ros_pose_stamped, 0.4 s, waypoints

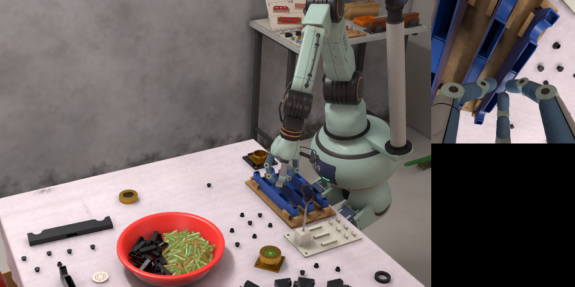R 402 247 73, 19 -1 -98, 98 -4 19, 13, tips 0 -19 145, 11 6 144, -11 6 144. Base. Camera 1342 1534 1068, -43 -76 -48, -87 48 1
pose: {position: {x: 0.4020, y: 0.2468, z: 0.0725}, orientation: {x: 0.717, y: 0.691, z: 0.064, w: 0.068}}
gripper: {position: 0.0135}
thumb: {thumb_x: 0.0000, thumb_y: -0.0188, thumb_z: 0.1451}
index: {index_x: 0.0109, index_y: 0.0063, index_z: 0.1443}
middle: {middle_x: -0.0110, middle_y: 0.0065, middle_z: 0.1443}
base: {forward: 0.0000, left: 0.0000, turn_left: 0.000}

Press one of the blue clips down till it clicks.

pose: {position: {x: 0.4010, y: 0.2478, z: 0.0692}, orientation: {x: 0.716, y: 0.689, z: 0.079, w: 0.081}}
gripper: {position: 0.0157}
thumb: {thumb_x: 0.0000, thumb_y: -0.0179, thumb_z: 0.1465}
index: {index_x: 0.0158, index_y: 0.0094, index_z: 0.1468}
middle: {middle_x: -0.0159, middle_y: 0.0092, middle_z: 0.1467}
base: {forward: 0.0000, left: -0.0001, turn_left: 0.000}
